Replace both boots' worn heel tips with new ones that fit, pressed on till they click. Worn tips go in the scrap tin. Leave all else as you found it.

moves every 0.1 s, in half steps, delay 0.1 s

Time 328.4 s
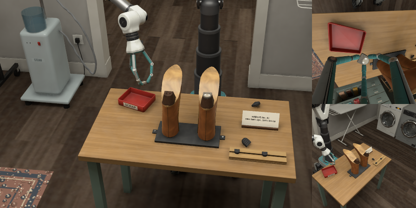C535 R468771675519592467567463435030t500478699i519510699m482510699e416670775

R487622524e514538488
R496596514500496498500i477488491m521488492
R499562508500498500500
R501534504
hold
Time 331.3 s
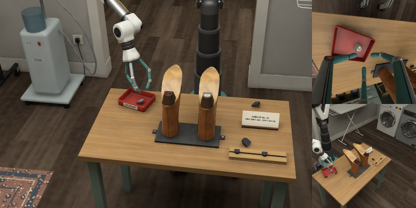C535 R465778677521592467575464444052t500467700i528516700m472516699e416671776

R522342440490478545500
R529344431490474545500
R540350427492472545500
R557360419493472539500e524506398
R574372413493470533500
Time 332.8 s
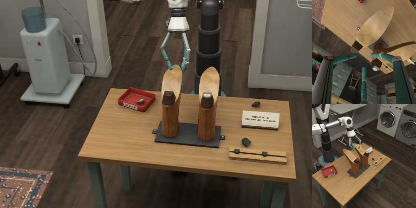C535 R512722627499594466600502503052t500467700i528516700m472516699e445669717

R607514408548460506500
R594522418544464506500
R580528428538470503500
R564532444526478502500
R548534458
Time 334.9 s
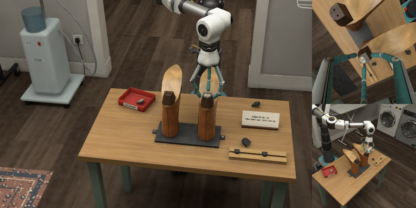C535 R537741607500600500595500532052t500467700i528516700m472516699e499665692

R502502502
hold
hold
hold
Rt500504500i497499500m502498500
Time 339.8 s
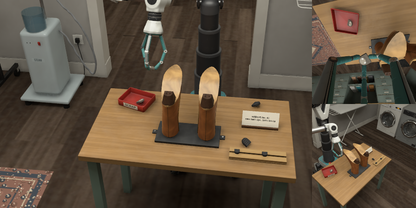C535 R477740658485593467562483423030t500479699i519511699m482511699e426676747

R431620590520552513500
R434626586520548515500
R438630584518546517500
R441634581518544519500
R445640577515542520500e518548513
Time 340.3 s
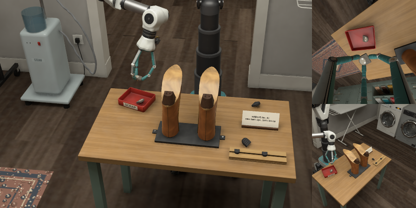C535 R462764676469594487533498406030t500479699i519511699m482511699e425682754

R455640563512534518500
R470636546506524513500
R482618528
R492594515501506504500
R499562506
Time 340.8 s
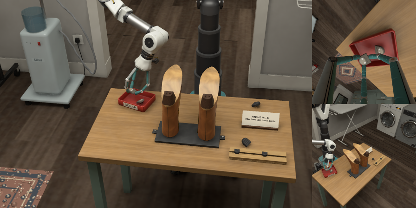C535 R454790687460591500514507401030t500479699i519511699m482511699e430692755

R501534504
hold
hold
hold
hold
Rt500508498i488492496m510495496
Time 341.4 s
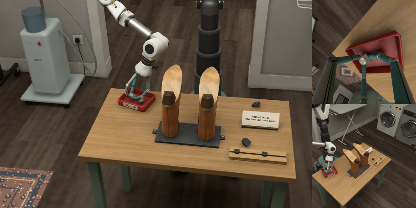C535 R453796688459591501514507401030t500479699i519511699m482511699e432696755

Rt500502499i497498499m503498499
R502498500t500499500i501500500m499500500
Rt500499500i501501500m499501500
Rt500499500i501501500m498501500
Rt500498500i502501500m498501500
Rt500494500i505503500m495503500
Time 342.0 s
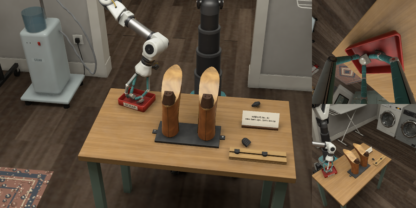C535 R453796687459591501514507401035t500477699i521513700m480512699e432696755

Rt500492500i507503500m493504500
Rt500493500
hold
Rt500499500i502501500
hold
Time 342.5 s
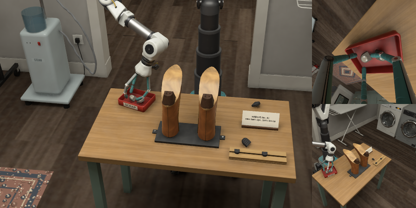C535 R453796687459591501514507401051t500467699i527516699m472516699e432696755

Ri502501500
hold
Ri502501500
Ri502502500
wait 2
R504478503
R504452501
R506416497494504497500i501500500
R509390493485508492500i499499500e463448519
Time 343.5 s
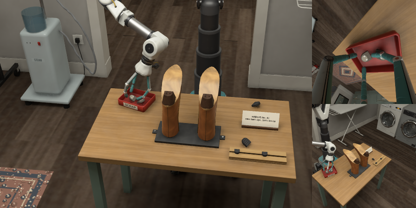C535 R454794687459591501514507401053t500467699i529517699m472516699e432695755

R517366482470520484500e450434538
R528354473455530474500
R537348465446540466500
R544348458443546460500
R549350452447552457500
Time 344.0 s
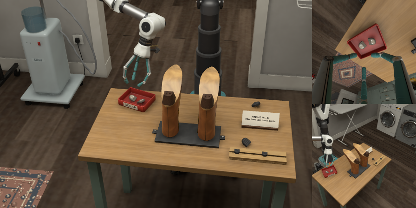C535 R458770683469594487500486401052t500467699i528517699m472516699e423684762

R551352448454556455500
R556352443465562457500e486464498
R560354442477564459500
R562364442487558464500
R560378448494548473500
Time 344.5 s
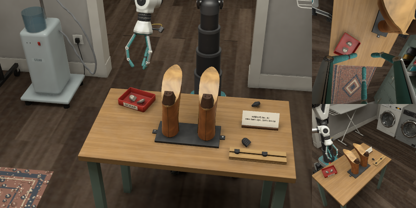C535 R468742671487593467456465417052t500467699i528516699m472516699e419676765

R552400459498530484500
R542424471499516492500
R528452484
hold
hold
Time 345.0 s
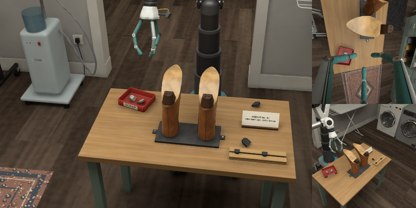C535 R478724663492594467436469430052t500467699i528516699m472516699e424677752

hold
hold
B500500501
B504500507
B511501520
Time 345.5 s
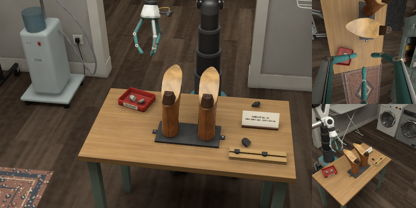C535 R479722662492594467436469430052t500467699i528516699m472516699e424677751

R502498498 B519502535
B527503549
B533503560
B538504568
B541504574
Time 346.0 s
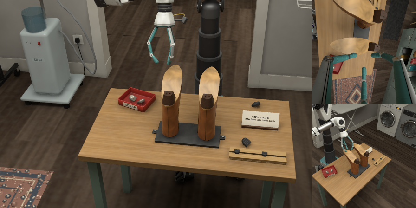C535 R499722639497594466448469420052t500467699i528516699m472516699e430677722

B542505577
B542505577
B540505573
B536504566
B530503556
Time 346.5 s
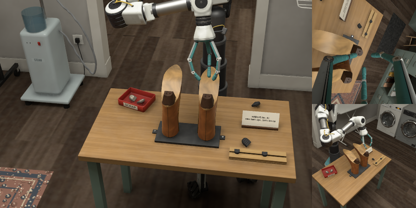C535 R540723607506594466471470409052t500467699i528516699m472516699e452677669

B524502544
B516501531
B508501516
hold
hold
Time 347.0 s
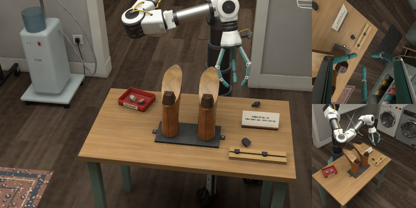C535 R562723596510594467482470407052t500467699i528516699m472516699e469677644

hold
hold
hold
hold
R516514502502500502500
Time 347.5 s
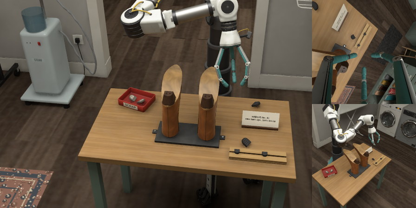C535 R561722597510594467482469407052t500467699i528516699m472516699e468677644

R531532498505500505500
R551562493513500510500
R566588489522500515500
R577612486530500520500
R581630487537502525500
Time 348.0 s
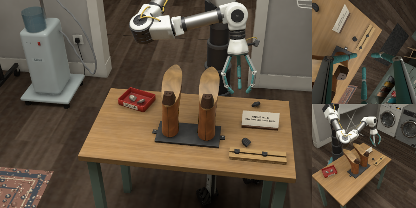C535 R568733596505597475483476404052t500467699i528516699m472516699e477682641

R578644488542502530500
R570650489546502532500
R558654492548500535500e664532478
R547656494548500535500e670516483
R534650499542500532500e663504490
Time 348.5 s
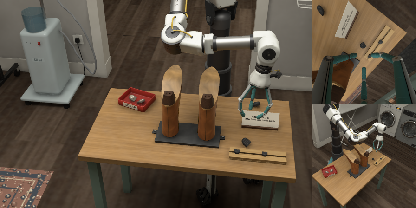C535 R580762595484599505485502401052t500467699i528516699m472516699e507691634

R524638499533502525500e653504503
R510612501520502517500e613510513
R499588504e570516518
R493554505
R493528505500500500500
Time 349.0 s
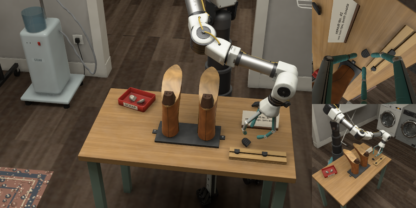C535 R583785596470593524482519403052t500467699i528516699m472516699e534693635

hold
hold
hold
hold
R497506504
R495516507
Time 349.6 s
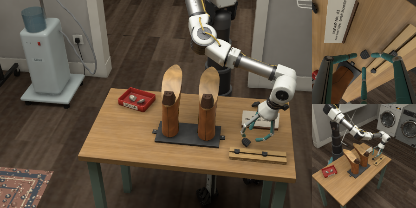C535 R583788596471593523483519403052t500467699i528516699m472516699e535694635

R490530511
R488538513
R486542514
R486540514
R488534513
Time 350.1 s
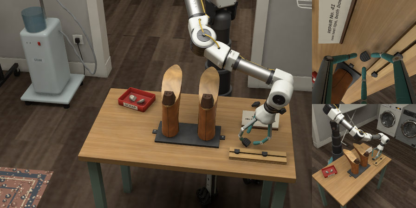C535 R580794598471593524482519403052t500467699i528516699m472516699e535697637

R493526509
hold
hold
hold
hold
Rt500505500i497498501m504498501
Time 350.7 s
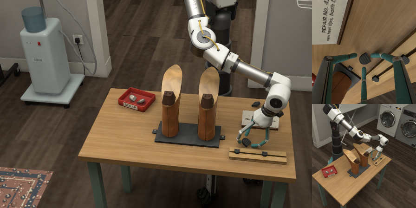C535 R579799599471593523483519403051t500467699i527516699m472516699e534699638

hold
Rt500505500i497498500m504498500
Rt500505500i496497500m505497500
Rt500505500i496498500m505497500
Rt500505500i496498500m504497500
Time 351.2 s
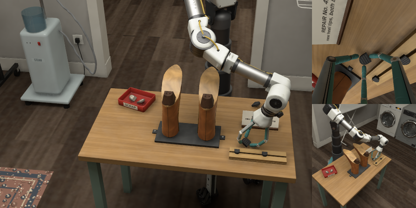C535 R579799599471593523482519403038t500475699i522513699m478513700e534699638

Rt500505500i496498500m505497500
Rt500501500i500500501m501499500
Rt500512496i484491495m517490494
Rt500525490i468481486m533481485
Rt500535485i457475476m544475476
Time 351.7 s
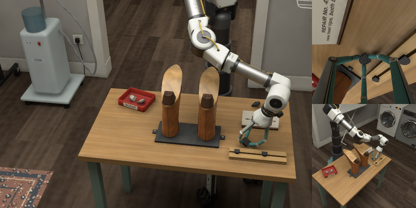C535 R579799599471593523483519403029t500480699i519511699m481511699e534699638

Ri462478480m543475477
R499498504t500531487i461477479m542474477
R499492504
R499482504m541473477
R500472502
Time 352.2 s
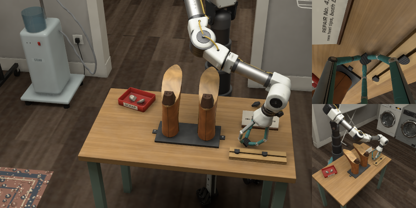C535 R579798599471593523483519403025t500483697i517510699m483512699e534699638

R500464502
R500460502
R502466502
R500476502
R500486502
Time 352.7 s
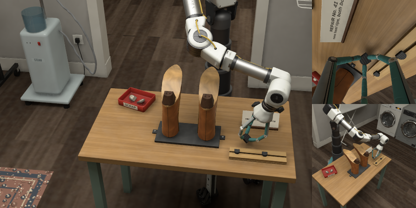C535 R579792599471593523483519403025t500483697i517510699m483512699e531698637

Rt500530488i460477478m541471477
hold
hold
R502476502500498500500
R500450502502494498500
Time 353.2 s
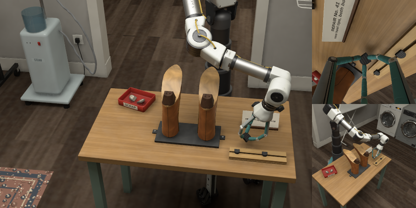C535 R579792599471593523482519403025t500482697i516510699m483511699e530697637

R496418501507478491500e457466476
R488394500513460482500
R482380498518440474500
R478372497520428468500
R476372497521422466500
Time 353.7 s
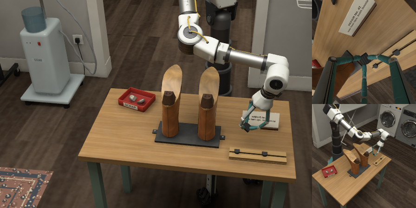C535 R578775598475594523506525403025t500482697i516510699m483511699e522692633

R476374497519420464500t500529489i459478478m541471477e427430476
R472382498519420464500e426422478
R470388500517420464500e427426484
R463402503517418464500e428440492
R461412505513418463500
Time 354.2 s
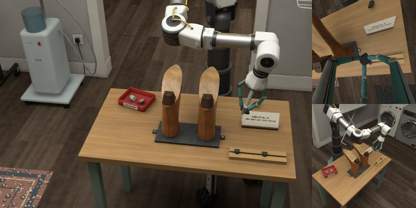C535 R573752598485596524560528425025t500482697i516510699m483511699e507679628

R455424504511418463500
R451432505509418463500
R444444509507418463500
R442452510507418463500
R436458511503416464500
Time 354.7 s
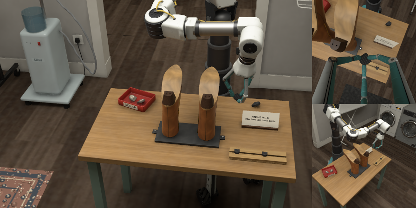C535 R564739598496597525595512471025t500482697i516511699m483511699e492671630

R432464513503418464500
R423472518501424466500
R416480521500434470500
R420490522499454480500i459477477m540471477
R431500521
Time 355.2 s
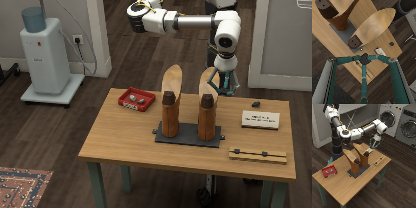C535 R550733601505596526597489522025t500482697i516511699m482511699e475668636

R455502516
R476502511
hold
hold
hold
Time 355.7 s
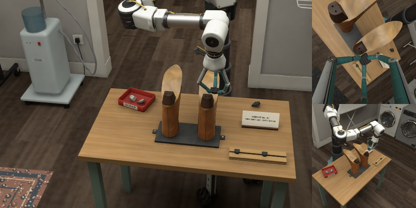C535 R543734603506596526595486529025t500482697i516511699m482511699e467666641

R491498507502498500500
R482500512
R472504516504496499500
R465506518504496499500
R470510516504496499500
R476512513
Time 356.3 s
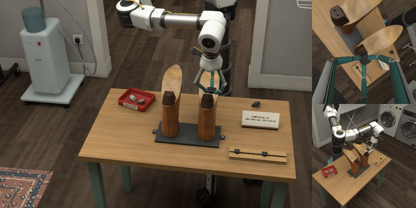C535 R539735604506596528594485530025t500482697i516511699m482511699e464665643

R486514510
R495514507
R499512506500498500500t499528490m541471477
R501510504
R502510502
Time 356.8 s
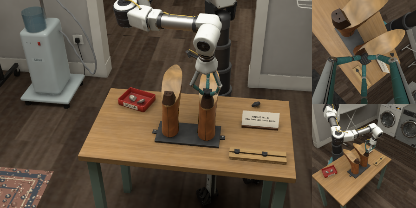C535 R536738606506595530594484531026t500482697i516510699m482511699e462666645

R502510502500500500500
R502512502502500500500
R500512502
R500514502504500499500e505500497
R500518502506500499500
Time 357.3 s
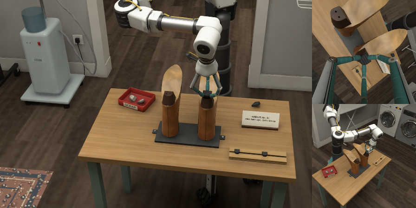C535 R536740606506595530594484532026t500482698i516510699m482510699e463667645

R500522500508500497500
R500524500510500497500
R500528500510500499500
R500528500510500499500
R500524502
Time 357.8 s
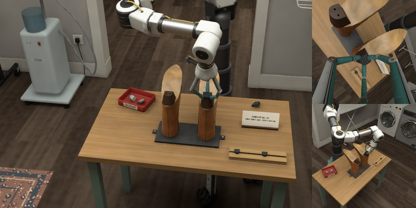C535 R536742606508593535593481531026t500482698i517511699m483511698e464667643

Rt500532487i459476478m540475479
hold
hold
hold
R501510508
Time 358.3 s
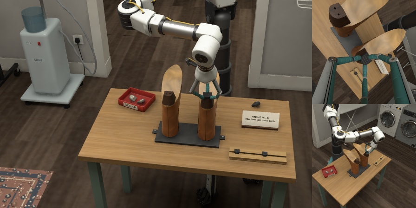C535 R536743605508592538593480530026t500483697i519512699m485512697e466668643

R501500508
R501494506
R501490506
hold
R501490506
